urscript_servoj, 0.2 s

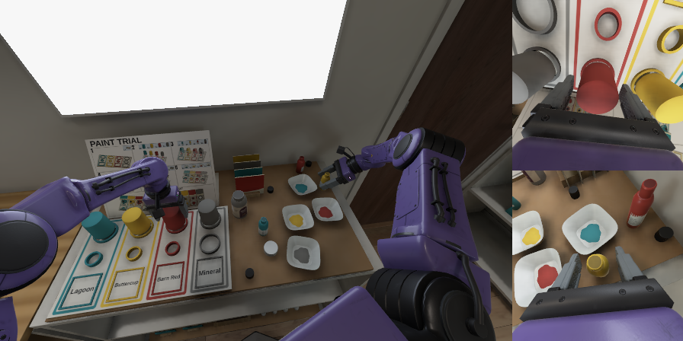R joints 115 54 -12 59 59 -79 72, 491 -555 62, 40 58 -71, 82 -57 0, 63. L joints 111 -9 26 58 -7 -67 31, 599 37 87, 0 0 -100, 35 94 0, 83. Torso joints 765. Base. Camera 122 -39 684, 63 -33 -70, -47 -88 0
servoj([2.0002, 0.9448, -0.2027, 1.0359, 1.0355, -1.3738, 1.2629]) # right
rq_move(83) # right
servoj([1.9297, -0.1613, 0.4578, 1.0072, -0.1272, -1.1678, 0.5388]) # left
rq_move(29) # left
set_torso([0.765])
set_base([0.000, 0.000, 0.0000])

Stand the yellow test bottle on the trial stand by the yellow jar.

servoj([1.9790, 0.9454, -0.1865, 1.0391, 1.0402, -1.3534, 1.2366]) # right
rq_move(186) # right
servoj([1.9651, -0.1388, 0.4922, 1.0311, -0.1434, -1.1982, 0.5636]) # left
